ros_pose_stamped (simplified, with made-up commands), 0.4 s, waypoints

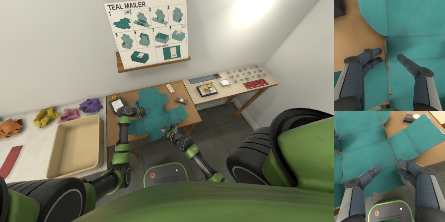R 421 -92 82, 75 -8 -65, -11 -99 0, 34, tips 0 -26 145, 12 25 146, -12 25 147. L 579 98 61, 40 -3 -92, -1 -100 2, 33, tips 0 26 146, 12 -25 147, -12 -24 147. Base. Camera 99 -13 851, 51 -10 -86, -19 -98 0
right_pose: {position: {x: 0.4210, y: -0.0922, z: 0.0823}, orientation: {x: 0.907, y: -0.048, z: 0.417, w: 0.025}}
right_gripper: {position: 0.0338}
right_thumb: {thumb_x: 0.0000, thumb_y: -0.0257, thumb_z: 0.1455}
right_index: {index_x: 0.0115, index_y: 0.0250, index_z: 0.1464}
right_middle: {middle_x: -0.0115, middle_y: 0.0253, middle_z: 0.1467}
left_pose: {position: {x: 0.5789, y: 0.0982, z: 0.0609}, orientation: {x: 0.979, y: -0.002, z: 0.205, w: 0.013}}
left_gripper: {position: 0.0335}
left_thumb: {thumb_x: 0.0000, thumb_y: 0.0261, thumb_z: 0.1460}
left_index: {index_x: 0.0115, index_y: -0.0246, index_z: 0.1467}
left_middle: {middle_x: -0.0115, middle_y: -0.0243, middle_z: 0.1468}
base: {forward: 0.0000, left: 0.0000, turn_left: 0.000}

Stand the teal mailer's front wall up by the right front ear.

right_pose: {position: {x: 0.4209, y: -0.0922, z: 0.0819}, orientation: {x: 0.907, y: -0.048, z: 0.417, w: 0.024}}
right_gripper: {position: 0.0342}
right_thumb: {thumb_x: 0.0000, thumb_y: -0.0259, thumb_z: 0.1455}
right_index: {index_x: 0.0115, index_y: 0.0244, index_z: 0.1465}
right_middle: {middle_x: -0.0115, middle_y: 0.0252, middle_z: 0.1472}
left_pose: {position: {x: 0.5892, y: 0.1008, z: 0.0701}, orientation: {x: 0.999, y: 0.043, z: -0.017, w: 0.002}}
left_gripper: {position: 0.0344}
left_thumb: {thumb_x: 0.0000, thumb_y: 0.0265, thumb_z: 0.1460}
left_index: {index_x: 0.0115, index_y: -0.0248, index_z: 0.1466}
left_middle: {middle_x: -0.0115, middle_y: -0.0249, middle_z: 0.1467}
base: {forward: 0.0000, left: 0.0001, turn_left: 0.000}
